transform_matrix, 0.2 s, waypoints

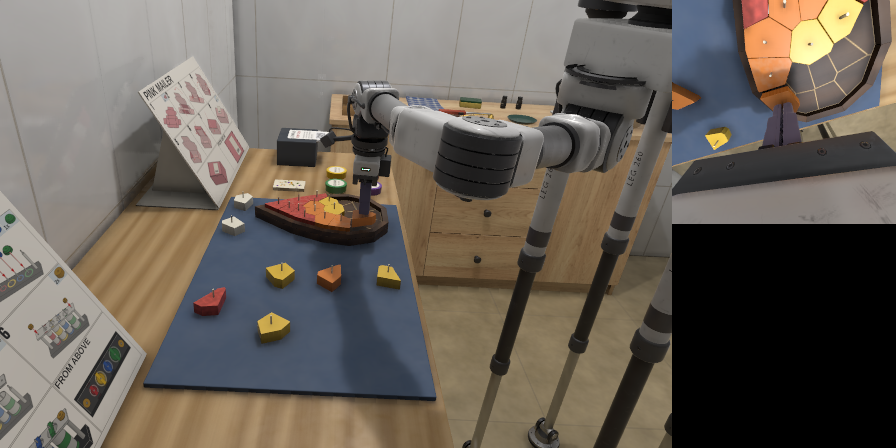R 535 -237 79, -1 -1 -100, -51 -86 1, 2. Base. Camera 967 584 531, -36 -80 -47, -92 39 5
matrix: 0.860 -0.510 -0.012 0.535 -0.510 -0.860 -0.006 -0.237 -0.008 0.011 -1.000 0.079; gripper: 0.002
base: 0.000 0.000 0.000

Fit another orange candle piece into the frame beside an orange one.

matrix: 0.860 -0.510 -0.011 0.536 -0.510 -0.860 -0.007 -0.236 -0.006 0.011 -1.000 0.067; gripper: 0.000
